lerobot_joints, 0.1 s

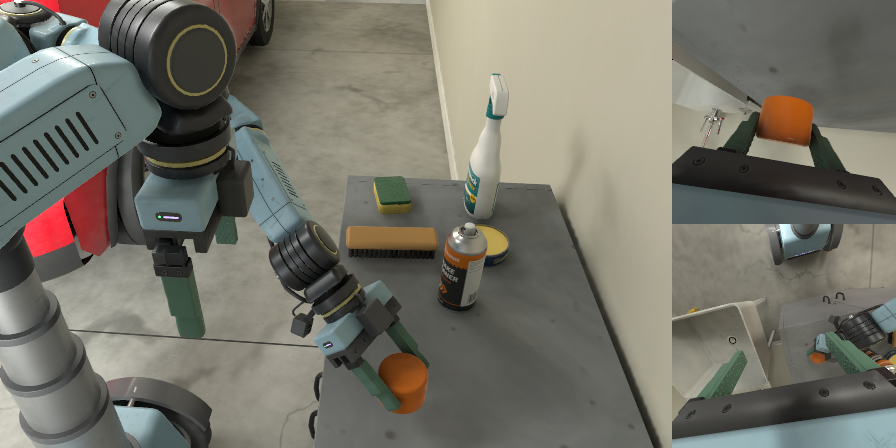R joints 112 46 -89 95 -73 105 -129, 446 -249 340, 0 0 -100, 0 100 0, 110. L joints 83 -13 -114 43 -119 29 -126, 643 -158 82, 66 -39 -65, 51 86 0, 64. Torso joints 369. Camera 591 -610 685, -7 79 -61, 100 8 0
{"right_j1.pos": 112.5, "right_j2.pos": 46.5, "right_j3.pos": -89.3, "right_j4.pos": 94.8, "right_j5.pos": -72.6, "right_j6.pos": 105.4, "right_j7.pos": -129.1, "right_grip.pos": 100, "left_j1.pos": 82.6, "left_j2.pos": -13.3, "left_j3.pos": -114.3, "left_j4.pos": 42.8, "left_j5.pos": -119.3, "left_j6.pos": 29.0, "left_j7.pos": -126.1, "left_grip.pos": 58, "t1.pos": 368.9}

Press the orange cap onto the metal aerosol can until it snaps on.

{"right_j1.pos": 112.5, "right_j2.pos": 46.4, "right_j3.pos": -89.3, "right_j4.pos": 94.8, "right_j5.pos": -72.6, "right_j6.pos": 105.4, "right_j7.pos": -129.1, "right_grip.pos": 100, "left_j1.pos": 88.4, "left_j2.pos": -7.3, "left_j3.pos": -113.2, "left_j4.pos": 51.7, "left_j5.pos": -119.7, "left_j6.pos": 33.1, "left_j7.pos": -122.1, "left_grip.pos": 49, "t1.pos": 368.9}
